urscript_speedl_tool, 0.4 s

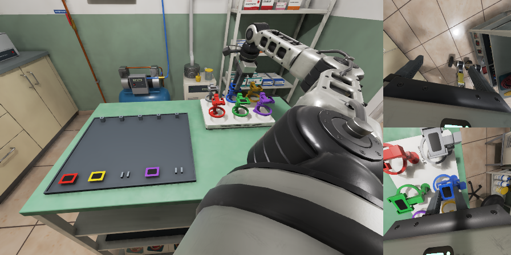R 200 289 649, -11 97 22, -6 -23 97, 30. L -517 214 -160, 0 100 0, 57 0 82, 110. Base. Head -55 40. Camera 1283, 0 64 77, 100 0 0

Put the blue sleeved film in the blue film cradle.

speedl(in_tool([-0.008, 0.000, 0.008, 0.00, 0.00, 0.00]), a=5) # right
rq_move(209) # right
speedl(in_tool([0.000, 0.000, 0.000, 0.00, 0.00, 0.00]), a=5) # left
rq_move(0) # left
set_base([0.000, 0.000, 0.000])
set_head([0.00, 0.00])
